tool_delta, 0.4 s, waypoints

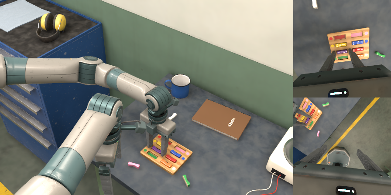R -106 818 576, 0 100 0, -10 0 -99, 128. L 29 1012 828, -1 100 0, 77 0 -64, 55. Camera 1889, -1 67 74, 100 1 0

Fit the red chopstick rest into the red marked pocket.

R500500500500500500500 L500514483500500500500
